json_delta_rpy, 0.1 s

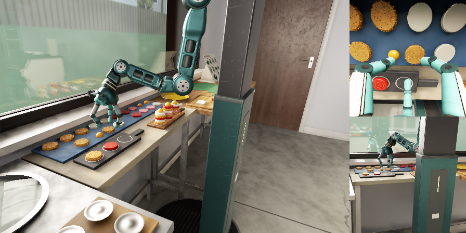R 360 215 61, -1 0 -100, -43 -90 0, 65, tips 0 -41 152, 35 20 152, -35 20 152. Base. Camera -292 851 426, 43 -83 -35, -88 -47 4

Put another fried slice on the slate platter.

{"arm": {"position": {"x": 4.9, "y": -4.9, "z": -2.6}, "rotation": {"roll": 0.0, "pitch": 0.1, "yaw": -0.3}}}
